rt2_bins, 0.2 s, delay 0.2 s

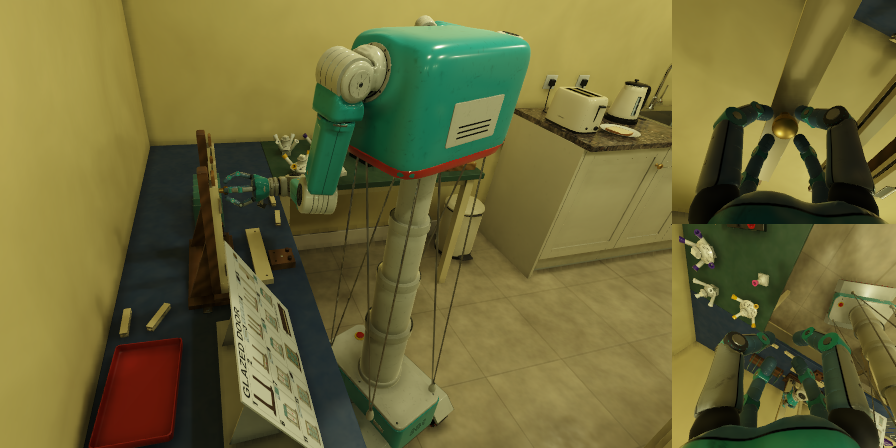R 412 -302 1221, 29 15 -95, -76 64 -13, 30, tips 0 -22 123, 22 0 123, 0 22 123, -21 0 123. L 409 395 974, 37 93 0, -39 16 -90, 37, tips 0 25 123, 25 0 123, 0 -25 123, -25 0 123. Base. Camera -631 833 1585, 64 -54 -55, -61 -79 7

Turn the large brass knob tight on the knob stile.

0 128 128 128 128 128 128 194 128 128 128 128 128 128 128 128 128 128 128 128 128 128 128 98 54 134 180 128 128 128 128 128 128 128 128 128 128 128 128 128 128 128
